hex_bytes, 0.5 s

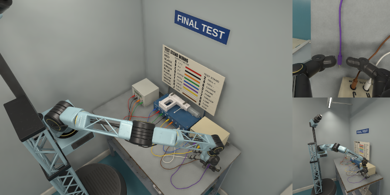R 363 1288 655, 2 100 3, -74 0 67, 20, tips 0 -23 158, 30 124 157, 0 21 160, -30 125 157. Camera 1326, -3 69 72, 100 4 0

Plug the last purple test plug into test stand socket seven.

8167F79507FA801820DD3800800800800800800800800800800800800
